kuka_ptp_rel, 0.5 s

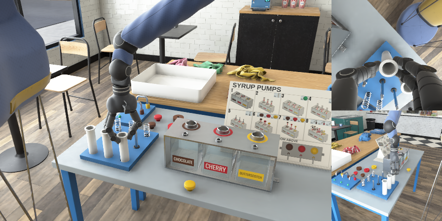R joints 86 44 -132 128 -53 -26 43, 447 -235 130, -3 3 -100, -53 84 4, 24, tips 0 -23 175, 15 23 177, -15 24 177. Torso joints 926. Base. Camera -485 -648 727, 87 23 -44, 24 -97 -2

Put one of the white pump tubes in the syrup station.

PTP_REL {A1 0.12, A2 4.89, A3 8.31, A4 4.58, A5 -9.01, A6 2.45, A7 5.12}
GRIP(8.7)
SET_thumb({thumb_x 0.0, thumb_y 1.0, thumb_z -0.5})
SET_index({index_x 0.0, index_y -1.0, index_z -0.5})
SET_middle({middle_x 0.0, middle_y -1.5, middle_z -0.3})
